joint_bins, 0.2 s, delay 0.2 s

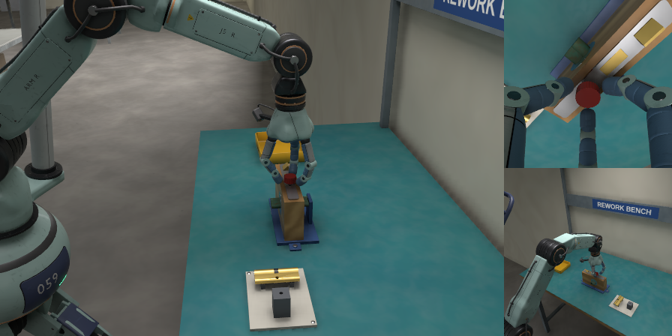R joints -22 30 74 -5 66 -10, 523 216 127, 1 0 -100, 83 55 1, 35, tips 0 -25 146, 22 13 146, -22 13 146. Torso joints 174. Base. Camera 747 -661 577, -30 85 -43, 95 32 -3

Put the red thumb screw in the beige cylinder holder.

128 128 128 128 128 128 37 128 129 128 126 127 128 130 127 128 128 128 128 128
